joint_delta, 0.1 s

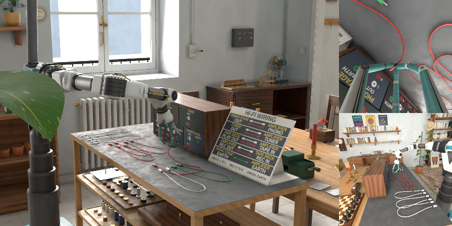R joints 101 81 -111 99 -96 57 93, 544 -436 56, 35 3 -94, -28 96 -7, 4, tips 0 -12 198, 3 5 196, -5 5 197. Torso joints 348. Base. Camera -820 -2287 700, 57 79 -20, 81 -59 0

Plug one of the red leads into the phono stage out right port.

R532422459462467499672539t500532486i471476481m529475481 T498 B500500500
